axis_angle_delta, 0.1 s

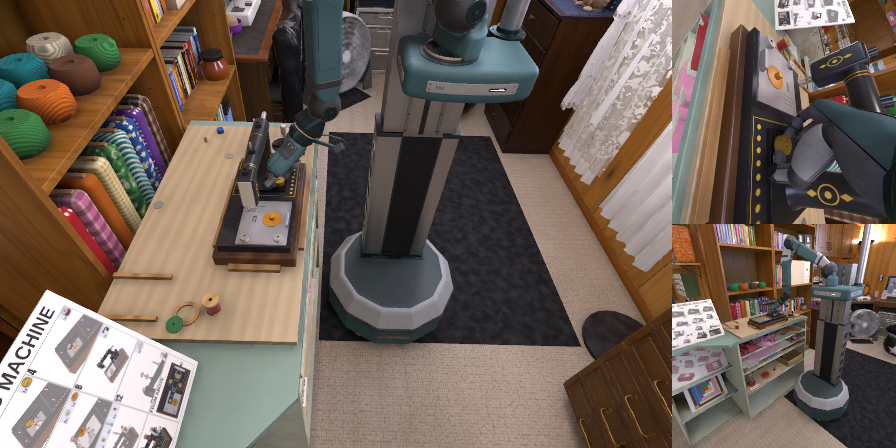R 244 -410 953, -22 -27 -94, 76 -65 1, 13, tips 17 28 106, 18 65 108, 7 45 63. Base. Camera 954 -258 1606, -66 0 -75, -2 100 2

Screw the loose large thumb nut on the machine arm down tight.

position: 0.0 0.0 0.0; rotation: 0.10 -0.53 0.84 0.1; gripper: 1.5; thumb: 0.0 -0.3 0.0; index: 0.1 0.5 0.0; middle: 0.0 0.0 0.3
base: 0.0 0.0 0.0
